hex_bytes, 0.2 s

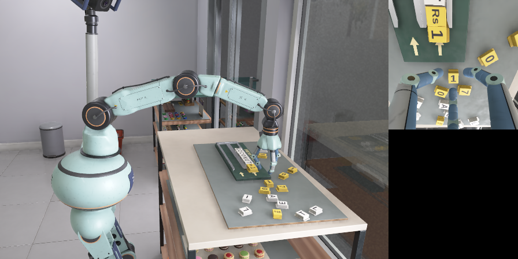R 308 584 1295, 0 100 0, 94 0 -35, 46, tips 0 -31 146, 27 15 146, -27 15 147. Base. Camera 658, 0 31 95, 100 -1 0

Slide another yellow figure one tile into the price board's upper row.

7FC804802800800800AD18008008008008008008008008007F46C8801
